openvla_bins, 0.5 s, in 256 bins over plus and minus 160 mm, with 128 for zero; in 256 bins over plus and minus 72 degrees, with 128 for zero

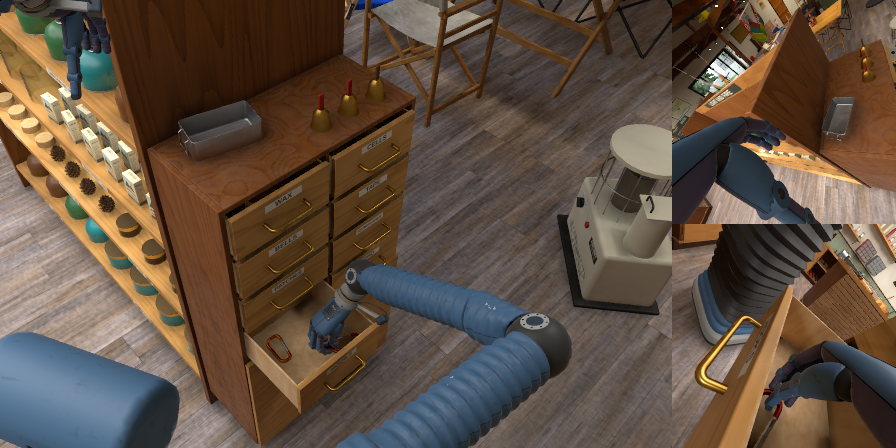R -10 313 1570, 3 66 75, -88 37 -30, 6, tips 15 31 144, 23 53 142, 6 53 143, -11 47 137. L -401 -253 991, -2 69 73, -3 73 -69, 116, tips 15 27 139, 23 -111 142, 6 -111 142, -10 -112 137. Camera 1402, 2 -69 -73

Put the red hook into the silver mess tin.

123 97 103 128 128 128 0 128 128 128 128 128 128 128 128 128 128 128 128 128 128 128 128 128 128 255 128 128 128 128 128 128 128 128 128 128 128 128
